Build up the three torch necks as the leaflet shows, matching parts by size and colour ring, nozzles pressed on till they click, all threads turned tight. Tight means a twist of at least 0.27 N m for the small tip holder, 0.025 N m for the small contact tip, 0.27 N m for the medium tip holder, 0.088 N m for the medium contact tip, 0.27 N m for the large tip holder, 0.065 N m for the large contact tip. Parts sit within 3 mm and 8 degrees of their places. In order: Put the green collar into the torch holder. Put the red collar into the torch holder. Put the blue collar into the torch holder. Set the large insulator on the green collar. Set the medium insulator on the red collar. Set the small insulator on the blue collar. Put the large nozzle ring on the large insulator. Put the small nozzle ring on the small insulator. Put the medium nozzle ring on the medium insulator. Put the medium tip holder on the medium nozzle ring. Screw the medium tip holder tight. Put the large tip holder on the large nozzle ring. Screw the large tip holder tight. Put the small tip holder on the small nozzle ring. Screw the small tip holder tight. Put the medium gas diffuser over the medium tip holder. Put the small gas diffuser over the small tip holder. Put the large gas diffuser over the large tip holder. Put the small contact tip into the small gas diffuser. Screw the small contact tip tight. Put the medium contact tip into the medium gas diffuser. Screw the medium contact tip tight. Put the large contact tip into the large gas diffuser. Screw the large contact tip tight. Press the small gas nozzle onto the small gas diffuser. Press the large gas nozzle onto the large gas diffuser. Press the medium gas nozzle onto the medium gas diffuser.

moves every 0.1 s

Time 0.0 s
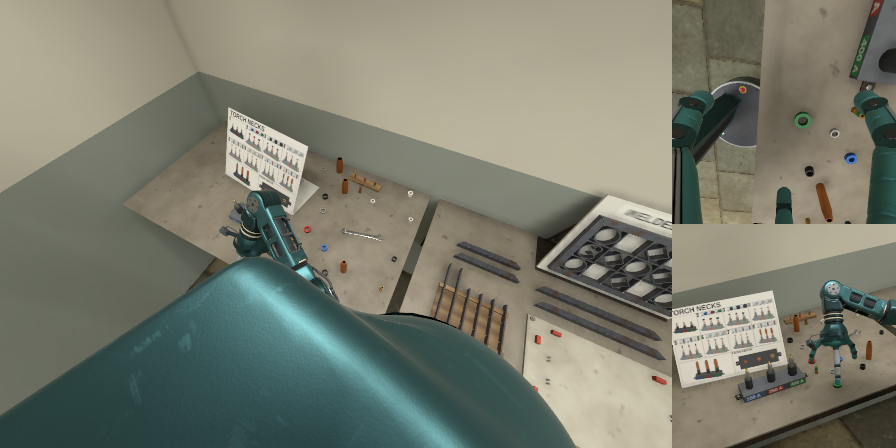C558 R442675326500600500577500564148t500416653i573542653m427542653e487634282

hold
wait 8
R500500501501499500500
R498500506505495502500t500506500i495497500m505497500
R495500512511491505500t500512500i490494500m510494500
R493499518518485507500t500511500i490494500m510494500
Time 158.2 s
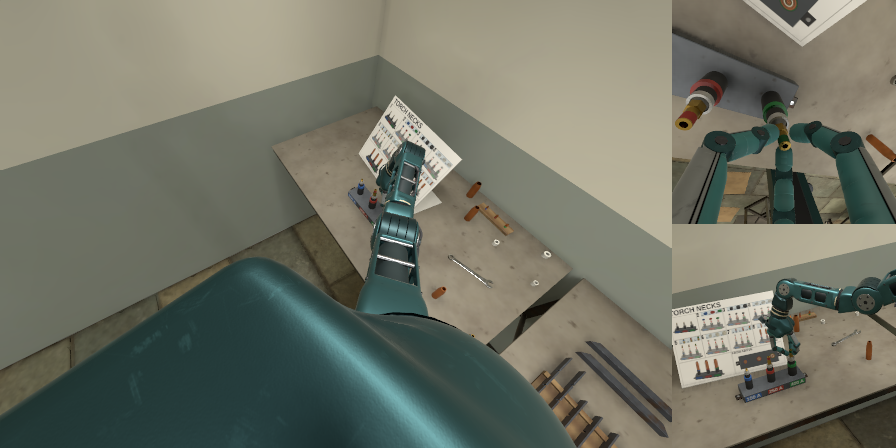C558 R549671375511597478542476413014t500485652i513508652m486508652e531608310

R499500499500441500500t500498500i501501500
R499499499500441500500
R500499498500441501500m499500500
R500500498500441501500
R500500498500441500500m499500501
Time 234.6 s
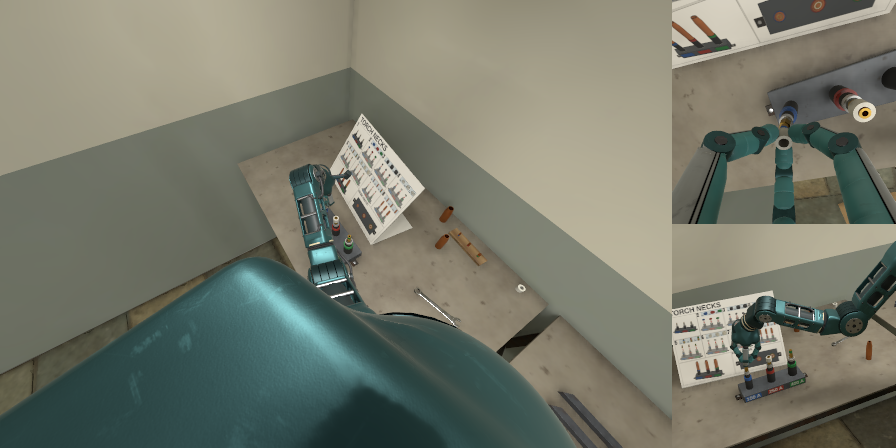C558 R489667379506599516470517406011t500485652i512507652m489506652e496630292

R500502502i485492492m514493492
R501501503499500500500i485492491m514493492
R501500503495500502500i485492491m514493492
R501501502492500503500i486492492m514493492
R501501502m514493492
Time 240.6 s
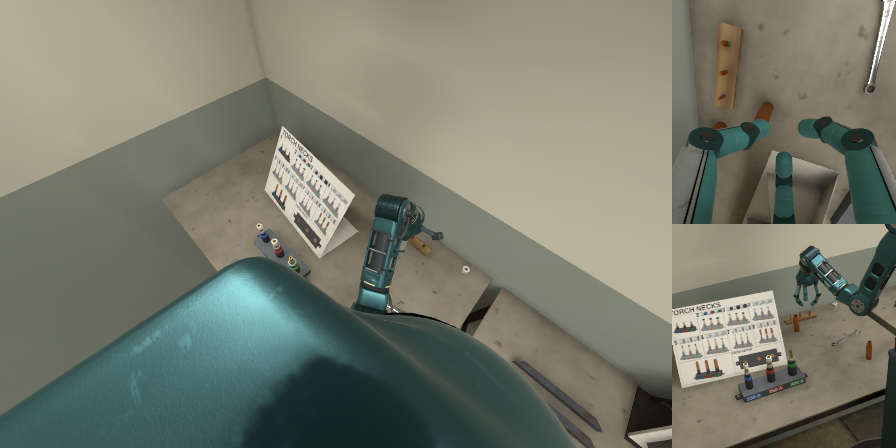C558 R548664339502600508411505454035t500475652i522513653m478513652e518642272

R532500494501510500500
R543508491501513500500
R548513489501515500500
R548516489502515500500
R547518489502515499500
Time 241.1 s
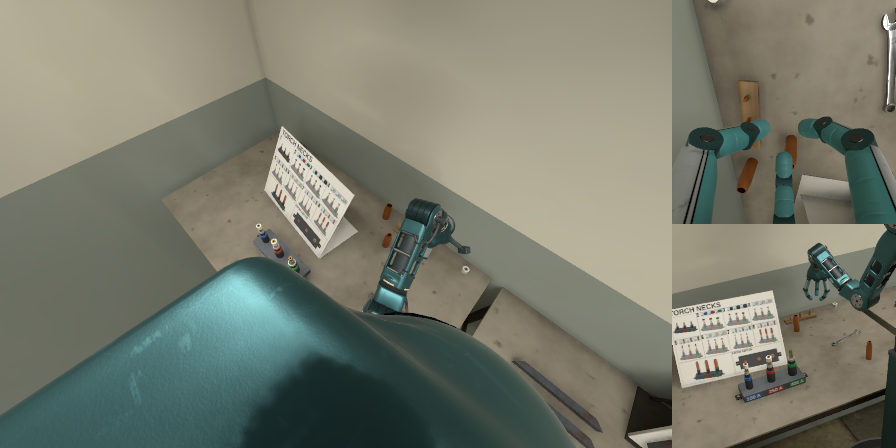C558 R571668333503600509403505478035t500475652i522513653m478513652e525641271

R547519490501516499500
R547520490501516499500
R548521490502515498500
R547522490501515498500
R545522490501515499500
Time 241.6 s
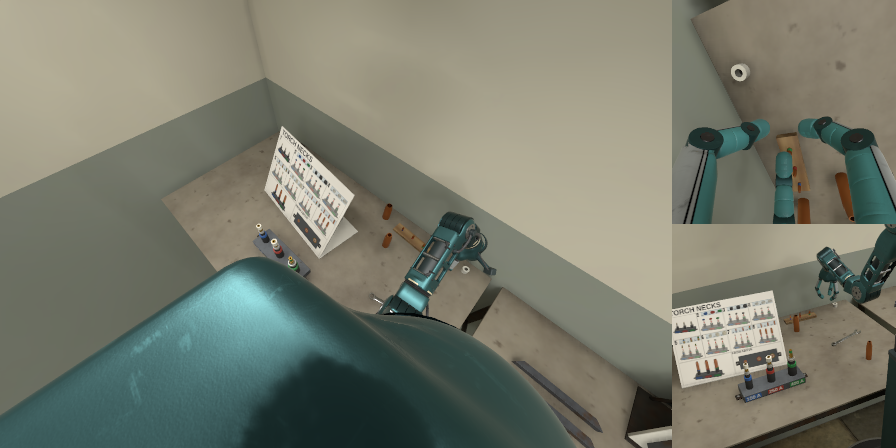C558 R597680328507599510400506506035t500475652i522513653m478513652e535637273

R543524491501514499500
R539526492501512498500
R528523494501509498500
R515518497501505499500
R506510499
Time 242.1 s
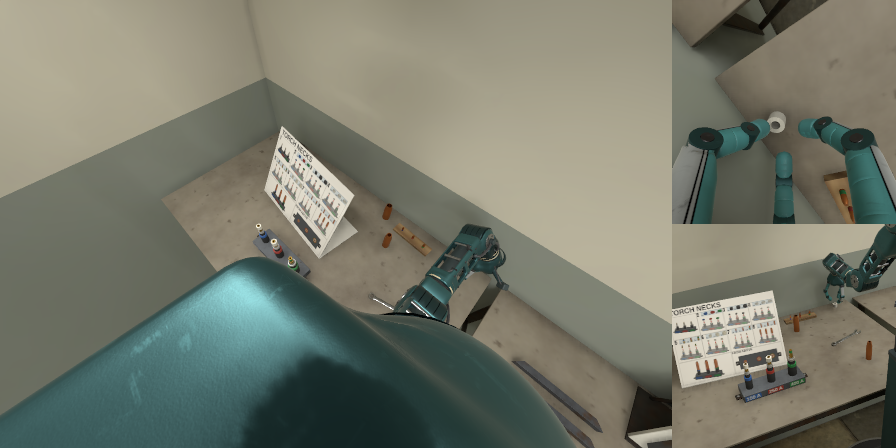C558 R614692324509599510404506525035t500474652i522513653m478513652e545632276

R501503500
hold
hold
R503509503
R506518505
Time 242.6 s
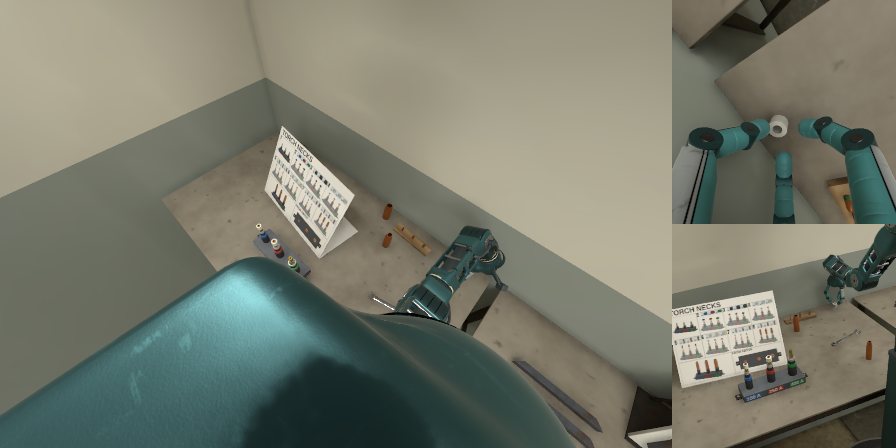C558 R615694324510599510404507526035t500474652i522513653m478513652e546631277

R505518504500501499500
R502513502
R500508500
hold
hold
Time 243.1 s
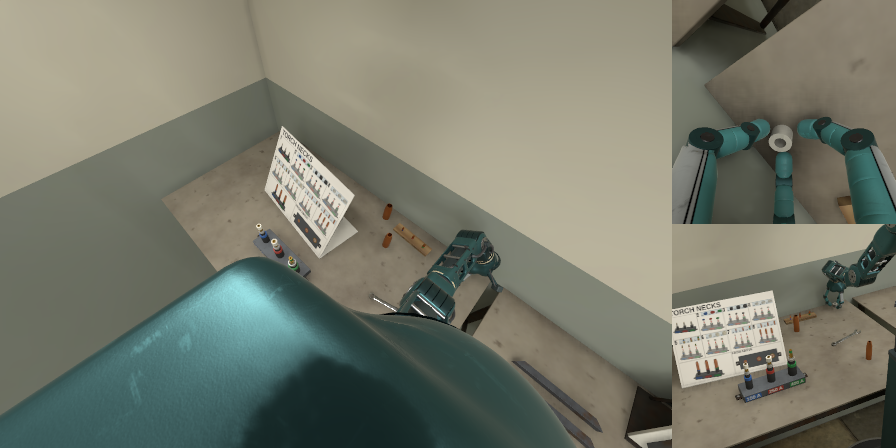C558 R617700325511599510404508526034t500474652i521512652m478513652e548628279

R500501500t500502500i498499500m502499500
Rt500505500i496498500m504498500
hold
Rt500505500i497498500m504498500
Rt500505500i497498500m504498500
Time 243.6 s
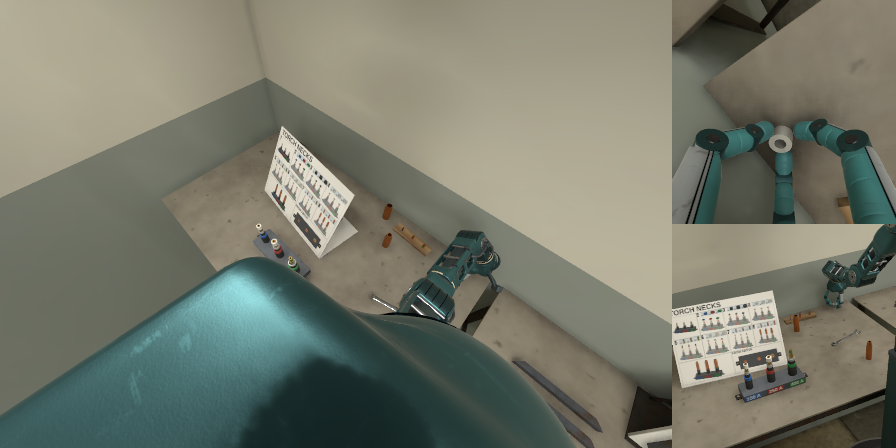C558 R616700325511599510404508526026t500479652i518510652m481511652e548629279

Rt500505500i497498501m504498500
Rt500505500i497498501m504497500
Rt500501499i499500500m502499499
Rt500504498i496497497m506496497
Rt500507496i492496495m509495495
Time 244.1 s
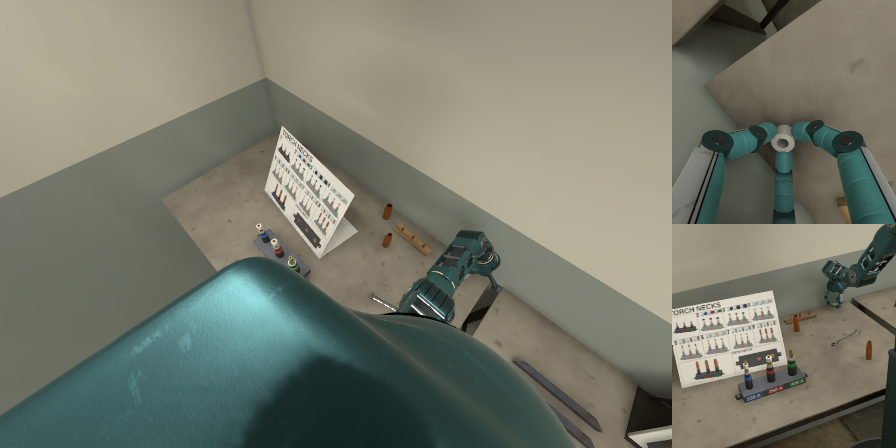C558 R616700325511599510404508526020t500482653i515509652m483510653e548629279

hold
hold
Ri494496497
hold
hold
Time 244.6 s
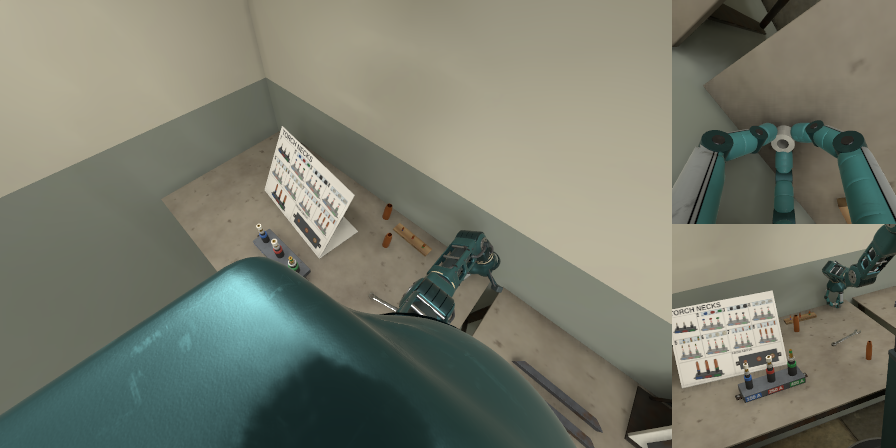C558 R616700325511599510404508526018t500483652i515508652m484509652e548629279

R498491500500499500500
R492481500500497500500
R477477500500491500500
R463478499499486500500
R454481499499483500500
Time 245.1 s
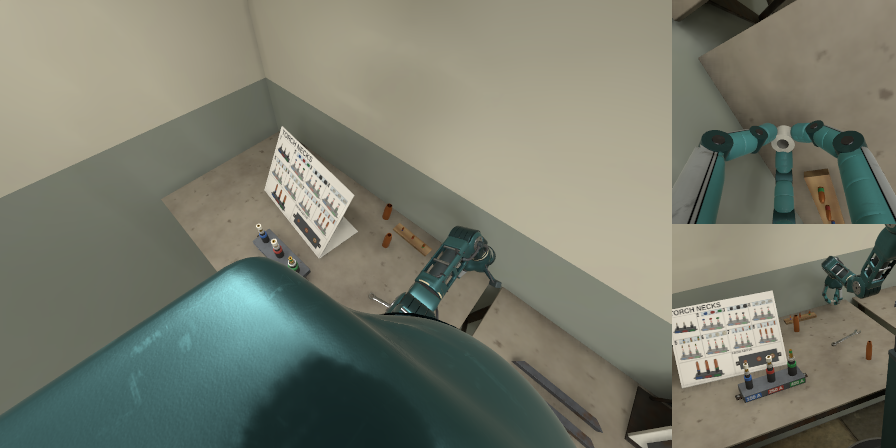C558 R605690325510599511401508511018t500483652i515508652m484509652e539636273

R451484499500481501500
R451487499500481501500
R452488500500481501500
R452489500500481501500
R452489499500481501500
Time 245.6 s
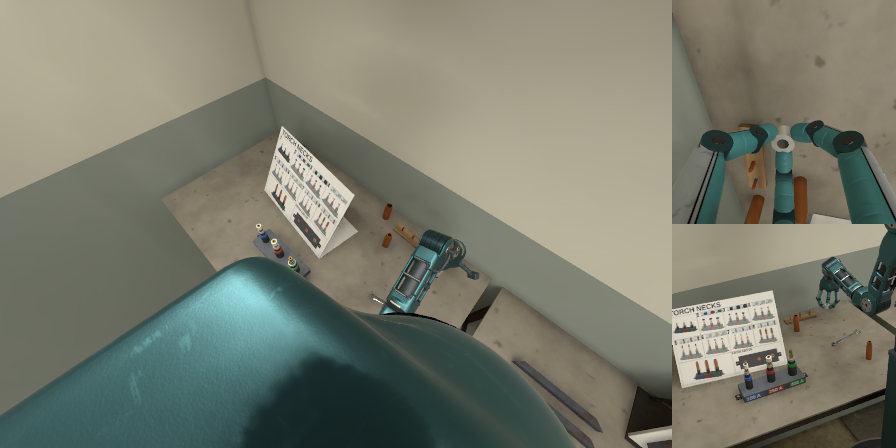C558 R578683325505599514403508476018t500483652i515508652m484509652e523644261

R451489499500481501500
R451490500499481501500
R451490500499481501500
R451490500500481501500
R452490500500481501500
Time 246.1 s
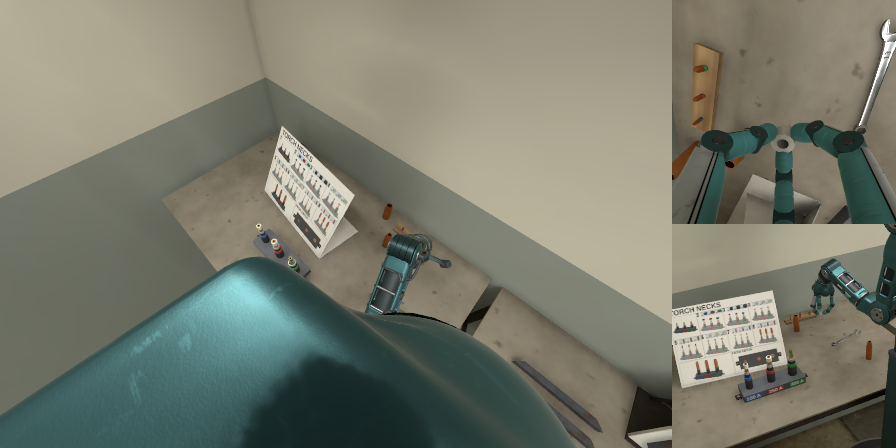C558 R552677325500599514417508444018t500483652i515508652m484509652e514647252

R452490500500481501500
R451489500500481501500
R451489500500481501500
R451489500500481501500
R451490500500481501500
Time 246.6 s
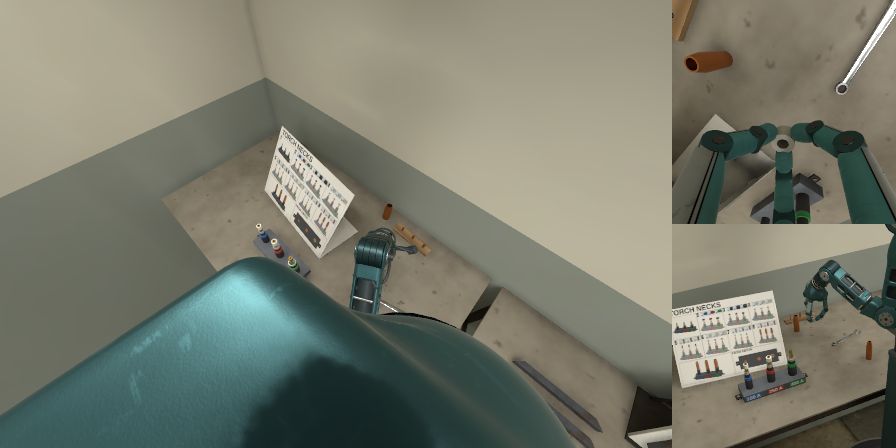C558 R528672325496599513439508421018t500483652i515508652m484509652e510648246

R452490501500482501500
R452489500500481501500
R451489500500481501500
R451489501499481501500
R452489501499481501500
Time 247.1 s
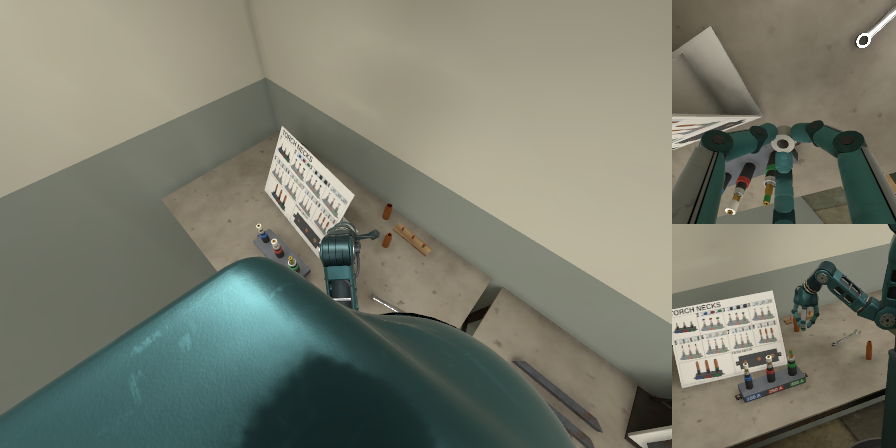C558 R499665325491599510474508404018t500483652i515508652m484509652e508647248

R452490501500482501500
R451491500500482501500
R451492500500481501500
R452494500500481501500
R455498500500483501500
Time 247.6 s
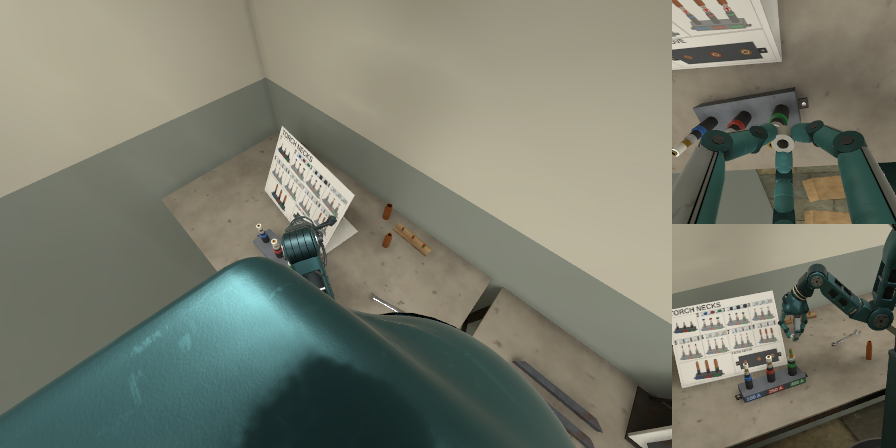C558 R473661325488599507508508401018t500483652i515508652m484509652e503646255

R466504500500487501500
R479509500499491501500
R491506500
R498502500
hold
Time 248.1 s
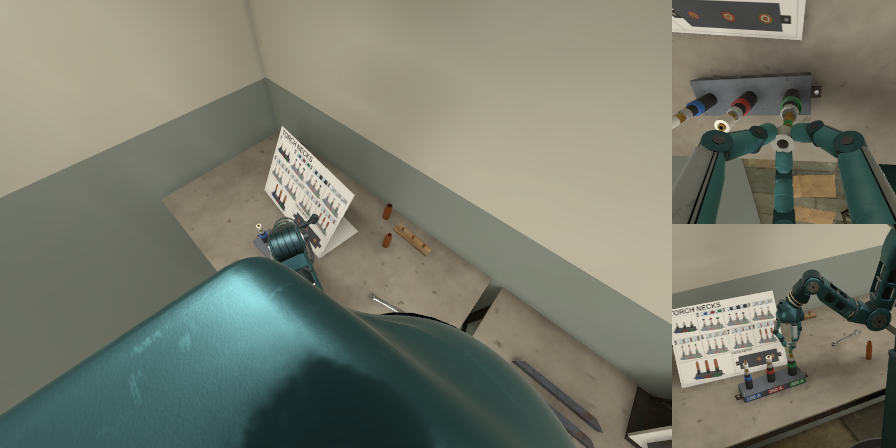C558 R464664325487599504519507402018t500483652i515508652m484509652e501646257

hold
R499502500499500495500t500507497i492496496m510493495
R497504500498500489500t500509496i489494494m513491493
R496505501498500488500t500510496i488494494m514491493
R497506501499500490500
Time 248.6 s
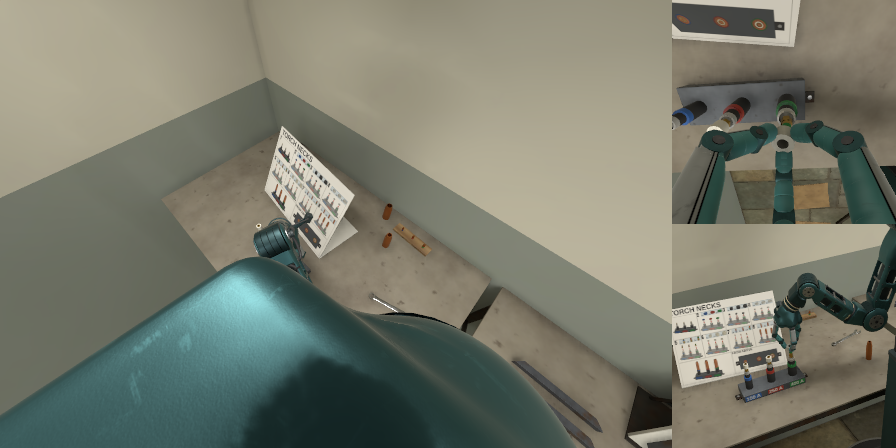C558 R464665325499600502519502402018t500483652i514508651m484509652e497645260

hold
R501502499m513491492
R503501499500500500500m514491492
R503501500
R503501500500500505500
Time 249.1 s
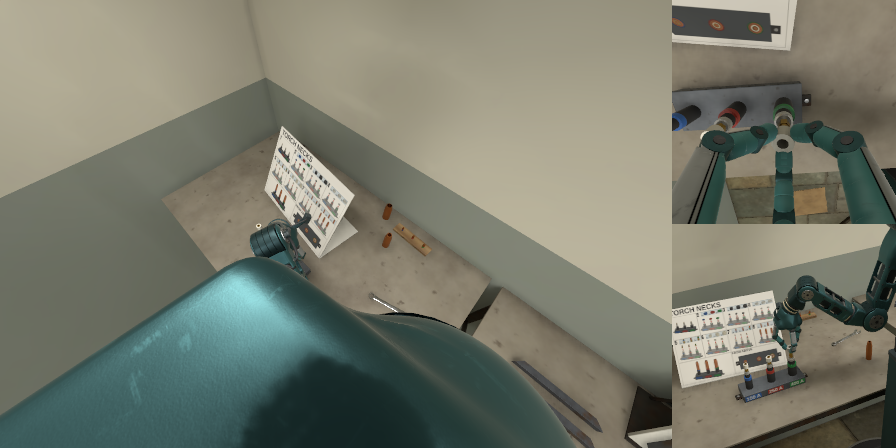C558 R464667325504600502520501402018t500483652i514508651m484509652e496645260

R503502500501500509500
hold
R501500500501500502500
hold
R500500500500500500500t500510495m513491492
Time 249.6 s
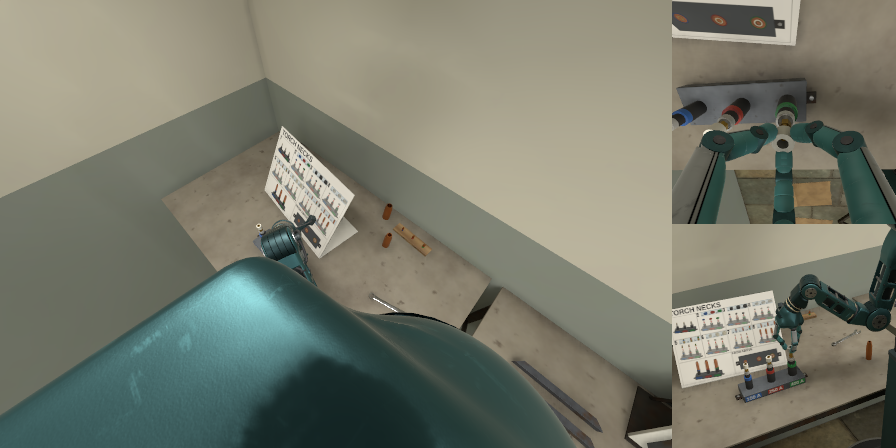C558 R465667325495600503519504402018t500483652i514508651m484509652e499646258

hold
R501502500502500503500
R502504499503500506500
R501507499502500505500m513491493
R500509500501500502500t500507497i491495496m510493495
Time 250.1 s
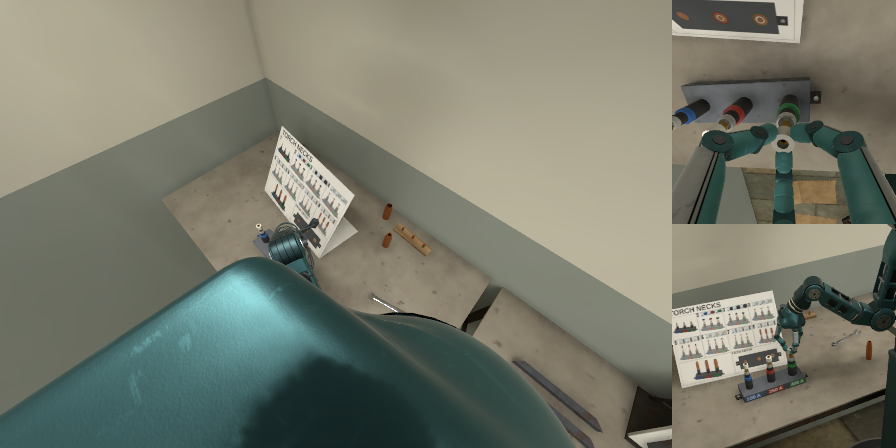C558 R465669325489599506519508402018t500484652i514508651m484509652e502646254

R500507500t500502499i497498499m504498499
R500504500t500499500i501500500m499500500
R500502500t500499500
Rt500498500i502501500m499501500
Rt500498500i502501500m498501500
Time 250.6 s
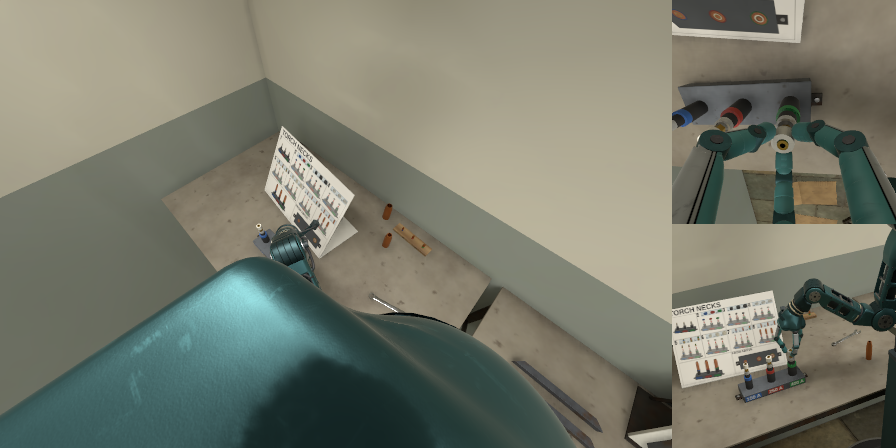C558 R465671325489599506519508402022t500481652i516509652m482510653e503647253

Rt500494500i505503500m495503500
hold
Rt500496500i504502500m498501500
R500498500t500498500m499500500
R501490500
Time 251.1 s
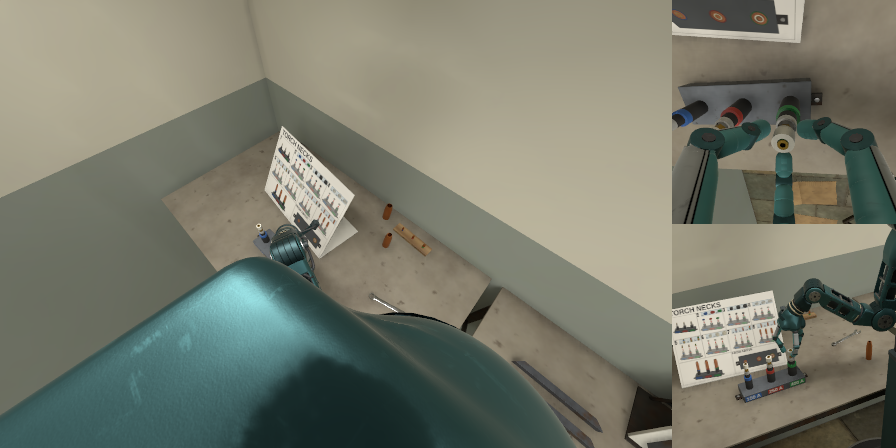C558 R465670324489599506519508402033t500475652i521512652m478513652e503647253

R504483501500502500500t500503500i499499501m502499500
R516484504500508500500t500505500i497498501m504498500
R529489508499513499500t500505500
R538496510499517499500t500504500i496498500m504497500
R541501511499518499500t500507497i490494495m509495496
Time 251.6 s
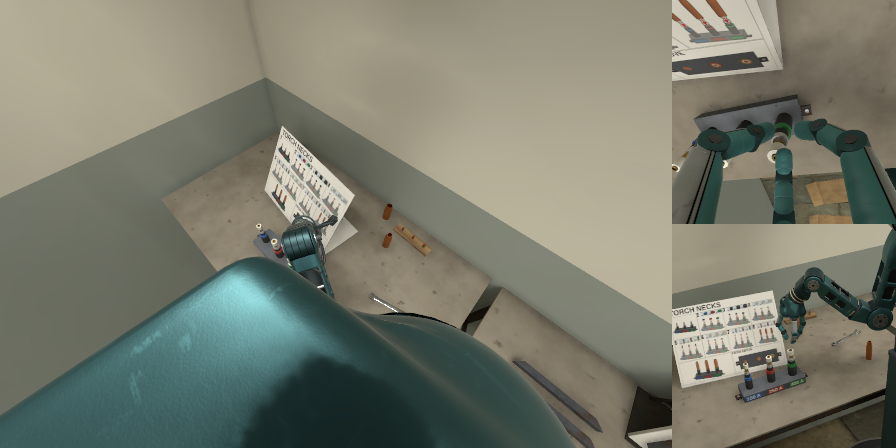C558 R478665328491599507498507400023t500481652i517510653m483510652e503646256

R542505511499519498500t500501500i498499500m502499500
R541506511499519498500t500506497i491495496m508495496
R541507511498519498500t500512494i485491491m515491491
R541507511498519498500t500498501i503502501m498501501
R541508511499518499500
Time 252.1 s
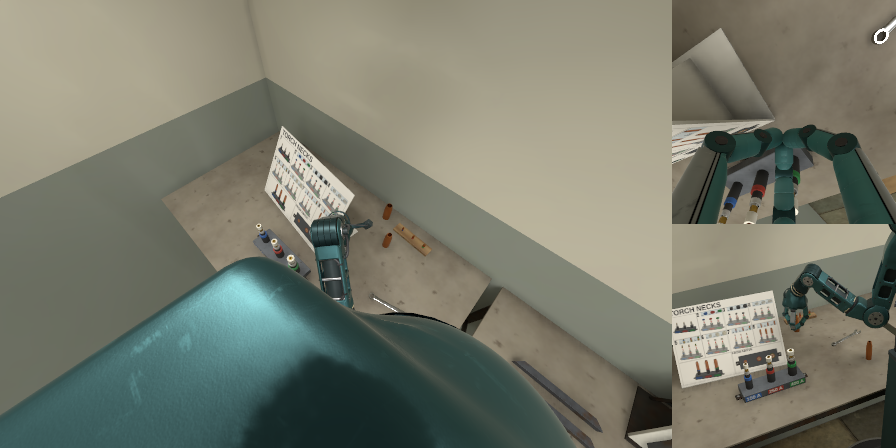C558 R501668334496600506464505407006t500487650i509505649m491505649e506646258

R542508511499518499500m491505505
R542508511499519499500
R542508512499519498500
R542508514498518499500
R544507516498518499500
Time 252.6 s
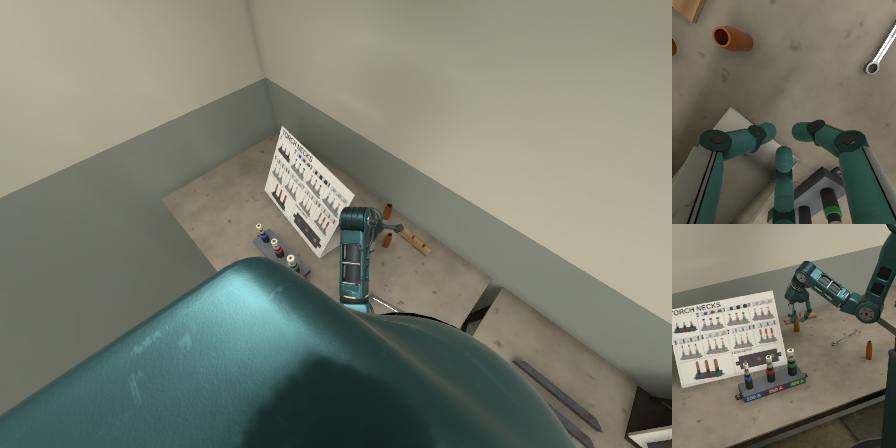C558 R524673341498600504434502425020t500482652i516509652m484509652e510644264

R546508518498519499500
R547508521499519499500
R548507524499517499500
R547506527499515499500
R544506531499513499500
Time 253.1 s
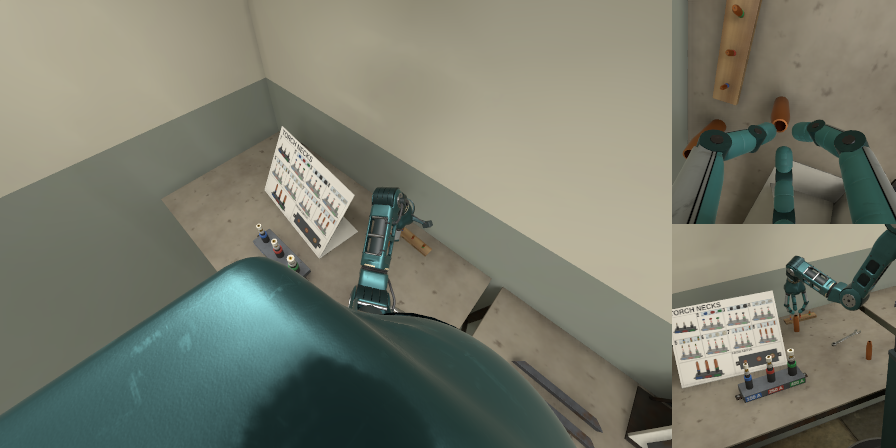C558 R548676351500600501415500447020t500482652i516509652m484509652e518638280

R541507534500511500500
R537514533500509500500
R532522530500507499500
R520525520500504499500
R508522509
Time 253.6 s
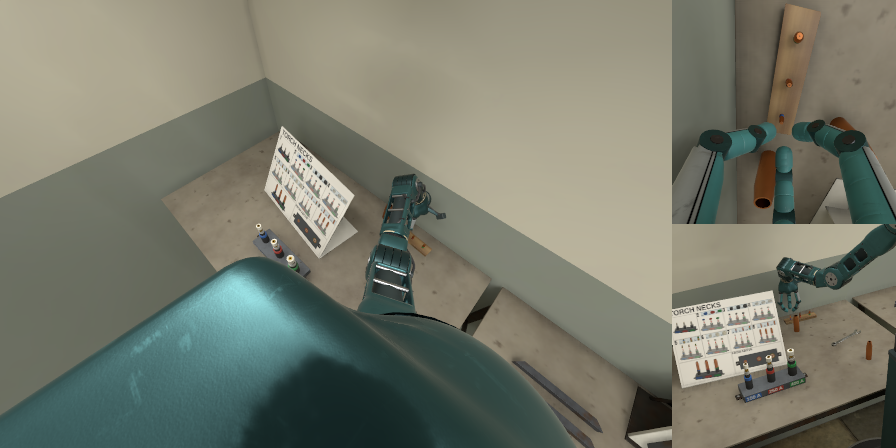C559 R566685366499600499408499461020t500482652i516509652m484509652e528623297

R501514502
hold
R499501500
hold
hold
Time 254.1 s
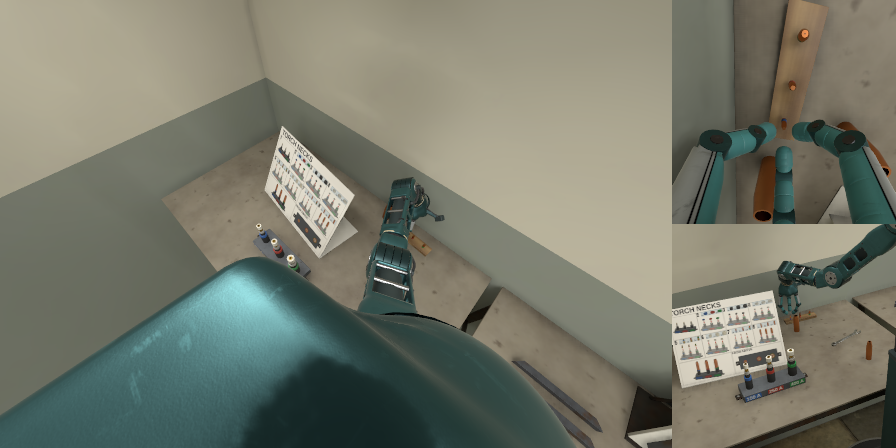C558 R566689367500600500408500461020t500482652i516509652m484509652e529622299

hold
hold
R500509500
R500518500t500502500i499499500m502499500
R500519500500501500500t500504500i497498500m504498500
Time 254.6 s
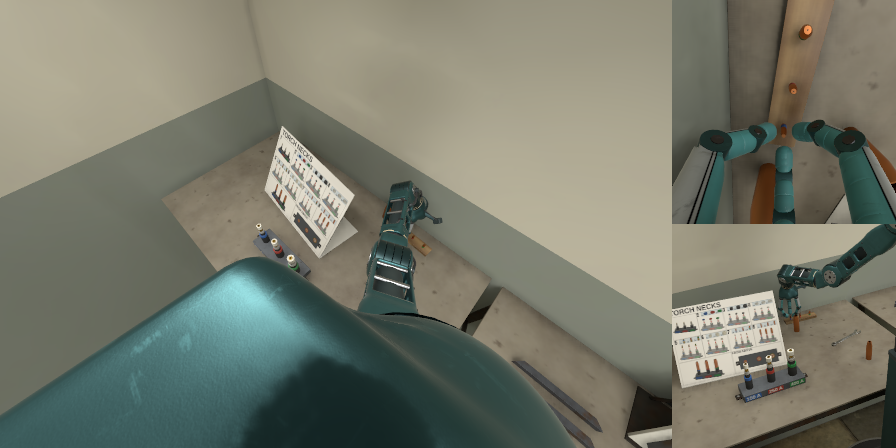C558 R566693367500600500408500461020t500482652i516509652m484509652e529621300

R501514501t500504500
R500507501t500504500i496498500m504497500
Rt500504500i496498500m504497500
R500500499t500504500m504497500
Rt500504500i496498500m505497500
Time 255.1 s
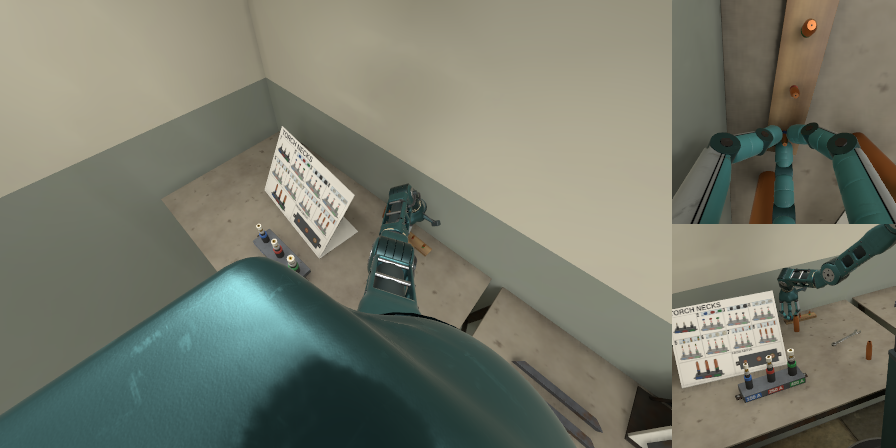C558 R566697367500600500408500462007t500489652i511506652m490506653e530620301

Rt500504500i496498500m505497500
Rt500501500i499500500m501499499
R500497500t500503498i496498497m505497496
R500491500t500506496i492495494m509495493
R499480499500499500500t500508495i489494493m512493493
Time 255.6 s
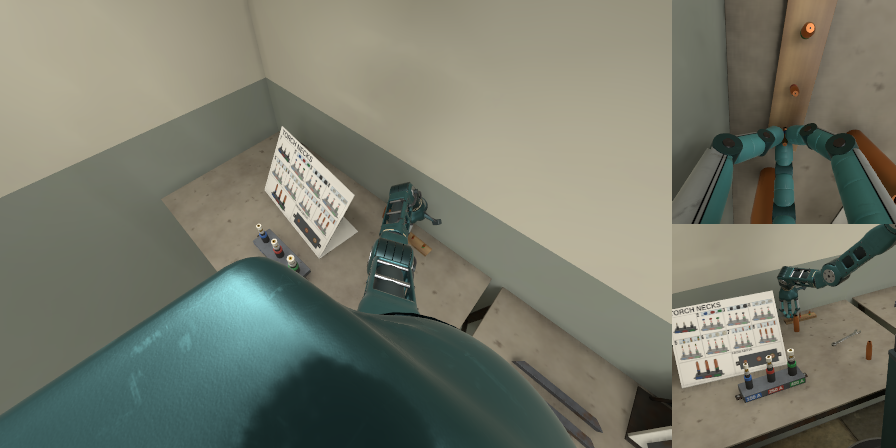C558 R566694367500600500408500462002t500491652i509505652m493504652e529621300

R496468497500498500500m511494494
R490460493500496500500
R482457486500493500500
R473462480500490500500
R465470475499487501500
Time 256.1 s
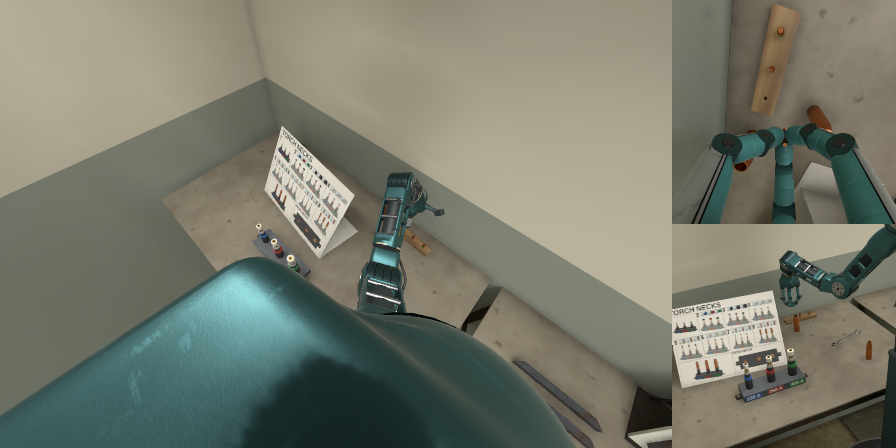C558 R559675362501600501412501453002t500491651i509505652m493504652e524630291

R461479471499485501500
R458487469499484500500
R457494468499483500500
R457498468499483501500
R457500469499483501500
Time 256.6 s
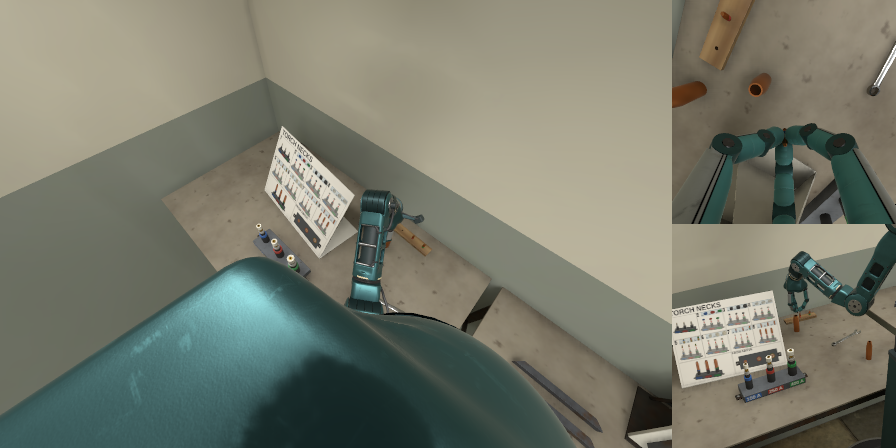C558 R535668344500600501432501427002t500491651i509505652m493504652e515641274

R457500468499483500500
R456501469499483500500
R455501469499483501500
R454501472499482501500
R452501476499482501500
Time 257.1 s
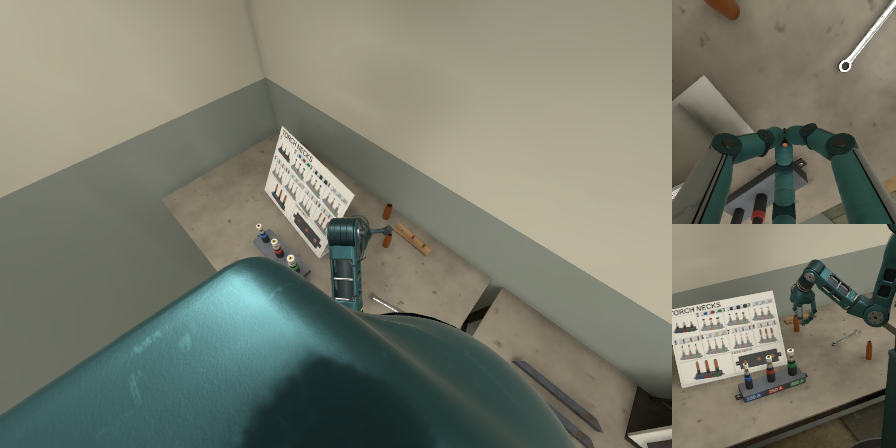C558 R513668329501600501456501410002t500491651i509505652m493504652e508646257

R450501484500482501500
R449501494500482501500
R450500508499484501500
R454500523499487501500
R461501536500489501500
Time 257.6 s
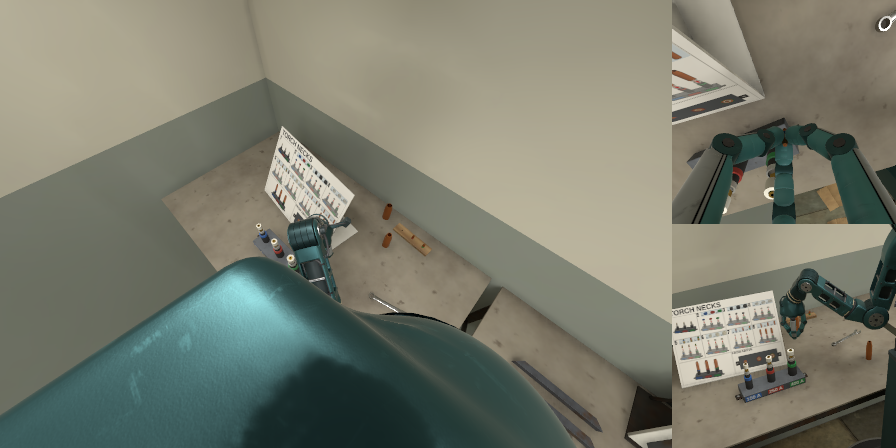C558 R484669331500600500487500401002t500491651i509505652m493504652e503646259

R468501543500492501500
R473501546500494501500
R475502546501495500500
R478504539501495500500
R484506528501497501500
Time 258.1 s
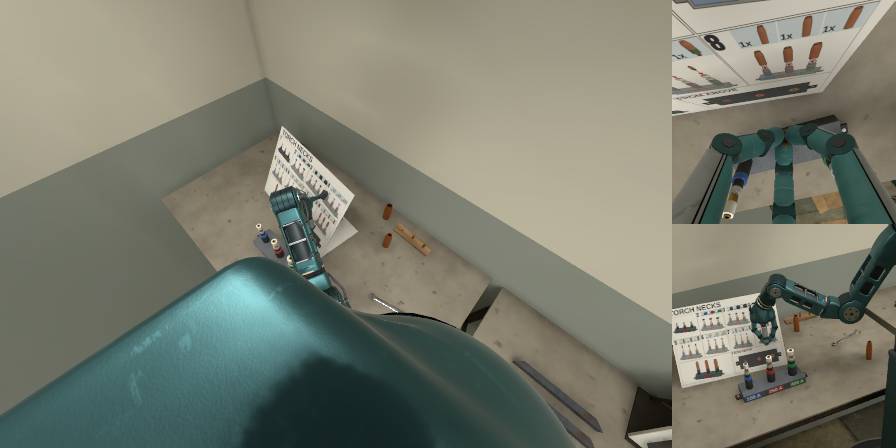C558 R471670353501600499498499400002t500491651i509505652m493504652e494638278

R492506516501499501500
R498503506
hold
R501500500
hold
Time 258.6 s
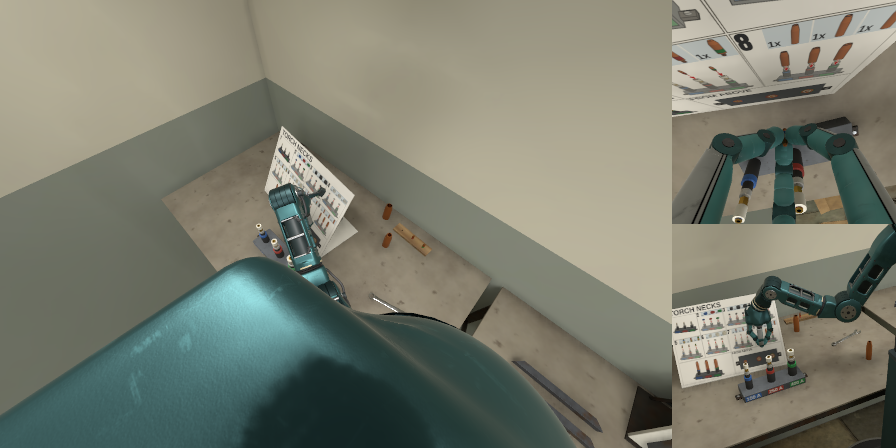C558 R469671356500600500498500400002t500491651i509505652m493504652e493636281

R500498500
R500491500e500491500
R500483500e500482500
R500477500e500478500
R500477499e500479500
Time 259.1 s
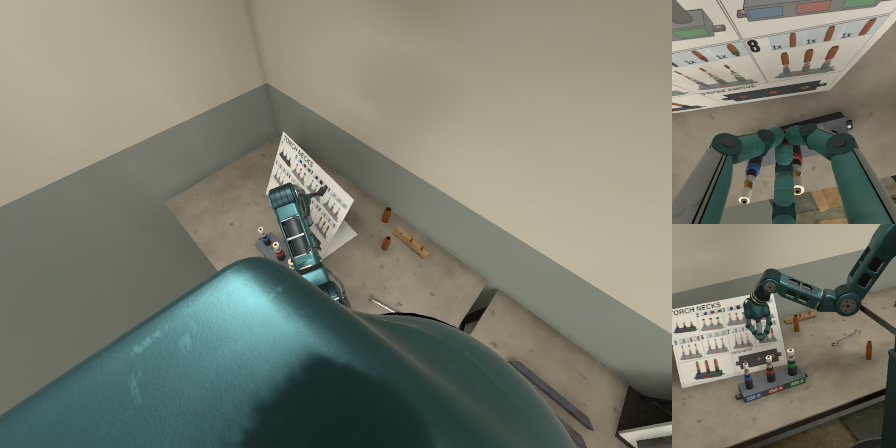C558 R470671356500600500498500400002t500491651i509505652m493504652e493636281

R500480500e500480500
R500487500e501484499
hold
hold
hold
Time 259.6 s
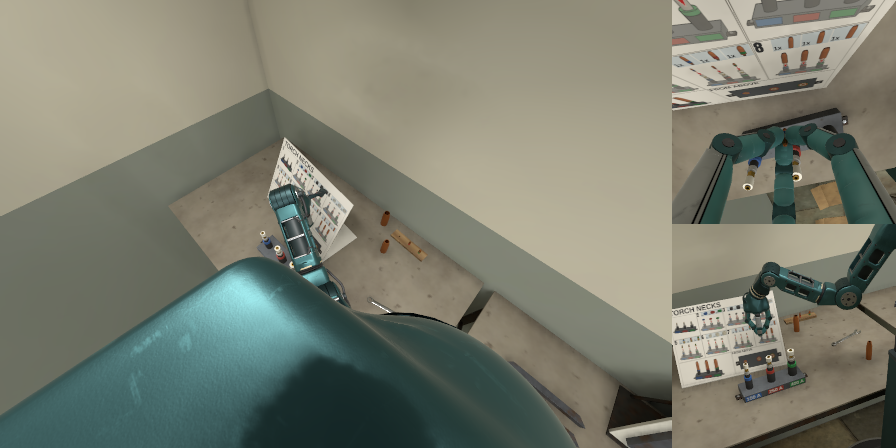C558 R470672356500600500498500400002t500491651i509505652m493504652e493636281

hold
R492498500500497500500
R482498500500494500500
R470498499500490500500
R461497498500487500500
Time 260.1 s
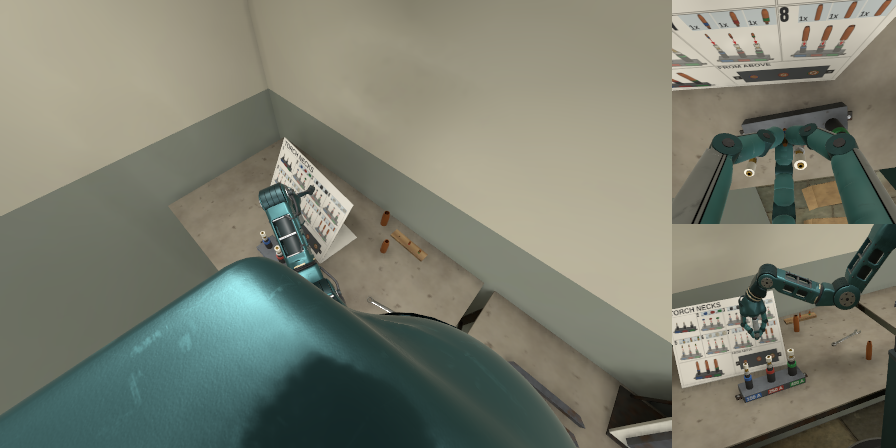C558 R460671356500600500509500400002t500491651i509505652m493504652e490635282

R456497497499486500500i491493495
R454499497499485501500i491493495
R455502497500486501500i491493494
R460505498500487501500i490493494
R471508498500491501500i490493494
